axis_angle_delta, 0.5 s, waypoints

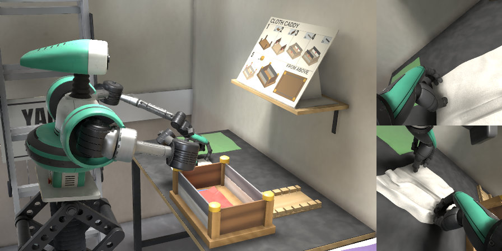R 485 92 817, 0 4 -100, 100 0 0, 6, tips 15 36 124, 24 57 126, 7 57 124, -10 40 66, -21 39 60. L 613 228 819, 0 -4 -100, -100 0 0, 40, tips 15 -19 125, 24 -74 125, 6 -74 125, -10 -40 66, -21 -39 60. Base. Camera -191 -1497 1660, 37 87 -34, 92 -39 2

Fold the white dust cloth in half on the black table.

right position: 0.0 0.0 -0.2; rotation: 0.99 -0.01 -0.16 0.8; gripper: 0.6; thumb: 0.0 0.0 0.0; index: 0.0 0.0 -0.1; middle: 0.0 0.1 0.0; ring: 0.0 0.0 0.0; little: 0.0 0.0 0.1
left position: 0.0 0.0 -0.5; rotation: -0.24 0.97 -0.08 0.6; gripper: 4.0; thumb: 0.0 0.0 0.0; index: 0.0 0.0 0.0; middle: 0.0 0.0 0.0; ring: 0.0 0.1 0.0; little: 0.0 0.1 0.0
base: 0.0 0.0 0.0
